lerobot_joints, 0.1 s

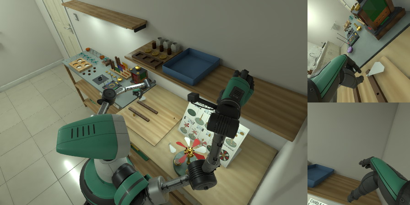R joints 122 33 -10 72 53 -100 21, 466 -302 711, 63 44 -64, 73 -5 68, 96, tips 15 -12 123, 21 106 124, 4 106 125, -13 107 122, -28 104 102. L joints 112 42 -125 56 77 -95 101, 570 499 84, -21 3 -98, 7 -100 -5, 1, tips 15 -35 124, 16 -59 126, 7 -43 74, -10 -40 66, -21 -39 59. Torso joints 226. Base. Camera -23 -514 1133, 43 58 -70, 75 -66 -9
{"right_j1.pos": 122.3, "right_j2.pos": 32.5, "right_j3.pos": -10.1, "right_j4.pos": 72.4, "right_j5.pos": 52.9, "right_j6.pos": -99.7, "right_j7.pos": 20.7, "right_grip.pos": 100, "right_thumb_x.pos": 15.0, "right_thumb_y.pos": -12.0, "right_thumb_z.pos": 123.1, "right_index_x.pos": 21.1, "right_index_y.pos": 105.7, "right_index_z.pos": 124.2, "right_middle_x.pos": 4.0, "right_middle_y.pos": 106.4, "right_middle_z.pos": 125.3, "right_ring_x.pos": -12.5, "right_ring_y.pos": 106.7, "right_ring_z.pos": 121.6, "right_little_x.pos": -28.2, "right_little_y.pos": 104.4, "right_little_z.pos": 102.2, "left_j1.pos": 112.4, "left_j2.pos": 42.4, "left_j3.pos": -124.9, "left_j4.pos": 55.6, "left_j5.pos": 76.9, "left_j6.pos": -95.3, "left_j7.pos": 100.5, "left_grip.pos": 2, "left_thumb_x.pos": 15.1, "left_thumb_y.pos": -34.8, "left_thumb_z.pos": 124.1, "left_index_x.pos": 15.6, "left_index_y.pos": -59.2, "left_index_z.pos": 125.9, "left_middle_x.pos": 6.5, "left_middle_y.pos": -43.4, "left_middle_z.pos": 74.3, "left_ring_x.pos": -9.8, "left_ring_y.pos": -40.3, "left_ring_z.pos": 65.6, "left_little_x.pos": -21.4, "left_little_y.pos": -39.3, "left_little_z.pos": 59.2, "t1.pos": 226.1, "forward.pos": 0.0, "left.pos": 0.0, "turn_left.pos": 0.0}

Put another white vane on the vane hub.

{"right_j1.pos": 122.3, "right_j2.pos": 32.5, "right_j3.pos": -10.0, "right_j4.pos": 72.5, "right_j5.pos": 53.0, "right_j6.pos": -99.7, "right_j7.pos": 20.7, "right_grip.pos": 100, "right_thumb_x.pos": 14.9, "right_thumb_y.pos": -12.0, "right_thumb_z.pos": 123.1, "right_index_x.pos": 21.1, "right_index_y.pos": 105.6, "right_index_z.pos": 124.3, "right_middle_x.pos": 3.9, "right_middle_y.pos": 106.3, "right_middle_z.pos": 125.3, "right_ring_x.pos": -12.6, "right_ring_y.pos": 106.7, "right_ring_z.pos": 121.6, "right_little_x.pos": -28.2, "right_little_y.pos": 104.3, "right_little_z.pos": 102.2, "left_j1.pos": 109.1, "left_j2.pos": 39.8, "left_j3.pos": -124.3, "left_j4.pos": 49.7, "left_j5.pos": 77.8, "left_j6.pos": -95.4, "left_j7.pos": 100.9, "left_grip.pos": 2, "left_thumb_x.pos": 14.7, "left_thumb_y.pos": -34.7, "left_thumb_z.pos": 124.1, "left_index_x.pos": 15.4, "left_index_y.pos": -58.9, "left_index_z.pos": 125.9, "left_middle_x.pos": 6.5, "left_middle_y.pos": -43.3, "left_middle_z.pos": 74.0, "left_ring_x.pos": -9.9, "left_ring_y.pos": -40.3, "left_ring_z.pos": 65.5, "left_little_x.pos": -21.6, "left_little_y.pos": -39.8, "left_little_z.pos": 58.7, "t1.pos": 226.2, "forward.pos": 0.0, "left.pos": 0.1, "turn_left.pos": 0.0}
